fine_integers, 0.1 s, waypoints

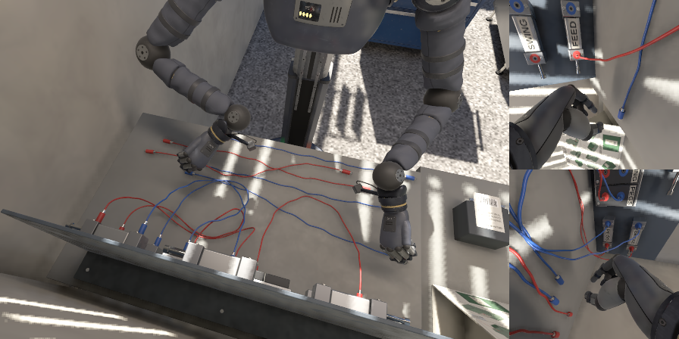R 401 -311 93, -5 -77 -64, 100 -6 0, 11, tips 15 29 124, 15 65 126, 6 44 74, -10 40 66, -21 39 60. L 523 348 73, 24 74 -63, -95 32 2, 10, tips 15 -29 125, 15 -65 125, 7 -44 74, -10 -40 66, -22 -39 59. Base. Camera 780 11 848, -46 -13 -88, -24 97 -1
40146,-31112,9323,17549,16549,-8306,1061,1520,2893,12446,1546,6523,12559,644,4385,7377,-970,4030,6588,-2100,3938,5987,52283,34786,7259,-13549,19140,6695,1038,1514,-2902,12474,1493,-6497,12537,670,-4382,7419,-996,-3984,6564,-2163,-3893,5939,0,0,0

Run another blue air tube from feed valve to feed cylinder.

39779,-31740,4402,17824,16383,-8323,1066,1471,2827,12465,1507,6549,12577,636,4402,7343,-981,4018,6565,-2077,3939,6004,52003,35326,4334,-14309,18785,6790,1045,1499,-2907,12476,1456,-6470,12531,665,-4389,7437,-996,-3972,6546,-2104,-3914,5912,87,0,-9
